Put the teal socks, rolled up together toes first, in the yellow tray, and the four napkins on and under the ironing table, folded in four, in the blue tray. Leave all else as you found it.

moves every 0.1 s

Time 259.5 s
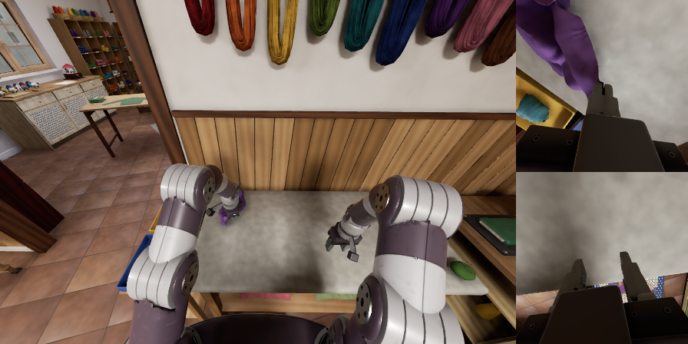C538 R575665339500600508600500499050e561551295 L466664376491597521539523411002e463558314

L512475490505504503500
L511475490505503502500
L511475490505503502500
L512474489505503502500
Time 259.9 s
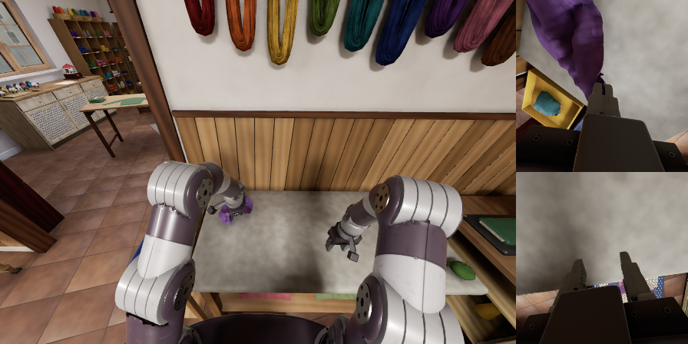C538 R575665339500600508600500500050e561551295 L470653372489595529534531411002e464550304

L513474488505504502500
L514472487506505502500
L515472486507505502500
L515472485506504502500
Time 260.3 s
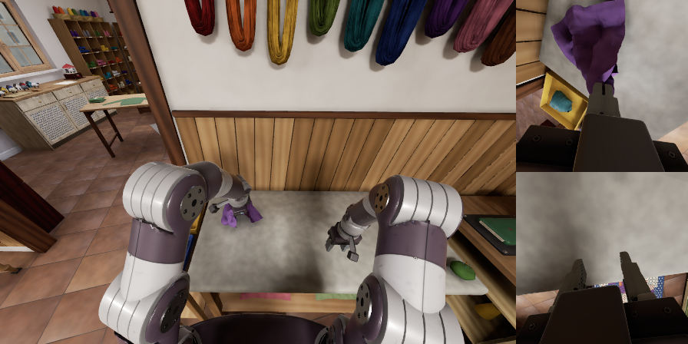C538 R575665339500600508600500499050e561551295 L475642368489592538527539412002e465543293

L514473485506504502500
L514472485506505502500
L514472486506505502500
L514474487506504502500
